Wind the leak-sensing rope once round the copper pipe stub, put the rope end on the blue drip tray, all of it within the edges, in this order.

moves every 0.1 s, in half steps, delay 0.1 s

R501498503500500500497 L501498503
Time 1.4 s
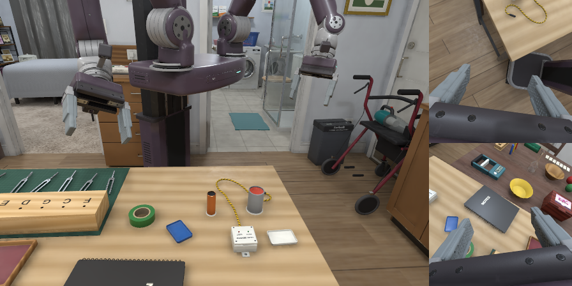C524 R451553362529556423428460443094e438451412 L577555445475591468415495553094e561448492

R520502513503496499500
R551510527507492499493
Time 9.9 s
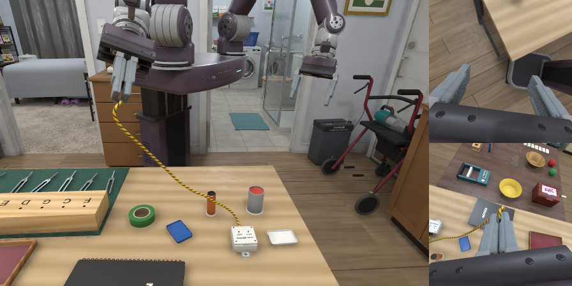C524 R463533357505563423413465465005e467432427 L578555445475591468415495553094e562447492

hold
R497500505
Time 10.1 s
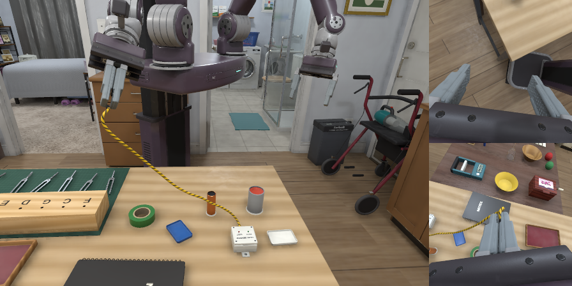C524 R458536360504564423412466467005e464433425 L577555445475591468415495553094e562447492

hold
hold
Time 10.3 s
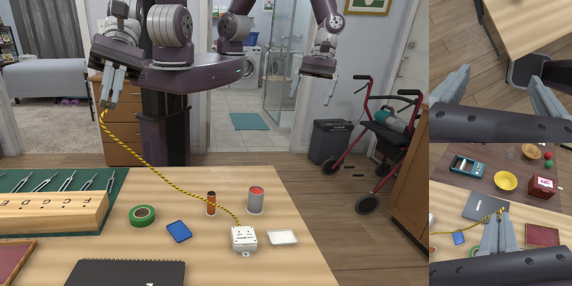C524 R457537361503564424412465467005e464433425 L578555445475591468415495553094e562447492

hold
R481518519506514501500
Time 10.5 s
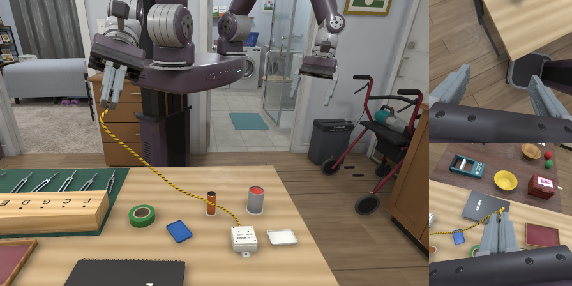C524 R457537361503564424412465467005e464433425 L578556445475591468415495553094e562447492

R464538538514528503500
R459548548519536503500
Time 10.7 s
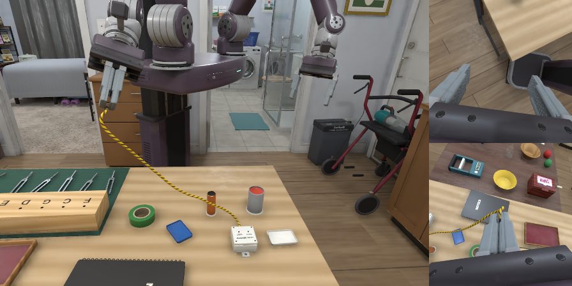C524 R456538362501566425411466470005e464434425 L578555445475591468415495553094e562447492

R461548549519538503500
R468550549515538501500e503524481
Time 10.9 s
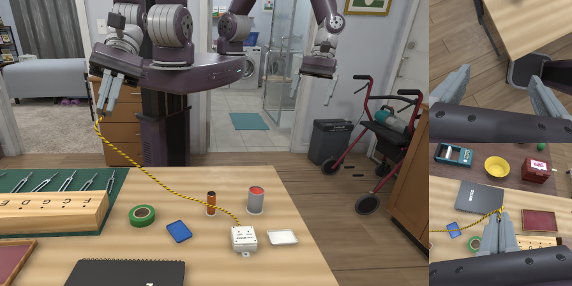C524 R452543367491570429408467479005e464435423 L578555445475591468415495553094e562447492

R474552550514538499500e504528475
R486550549513538498500e511530467 Le497504501
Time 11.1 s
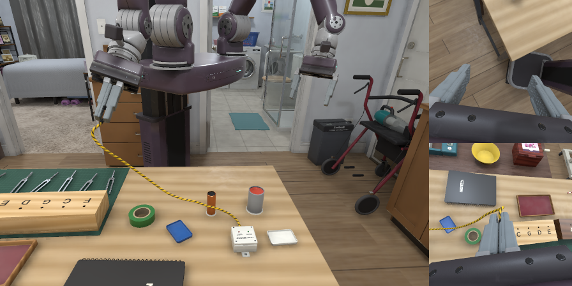C524 R448548371482574435406467490005e464438421 L578556445475591468415495553094e561447492

R495548547508540497500e518532457 Le501500498
R507548547506542497500
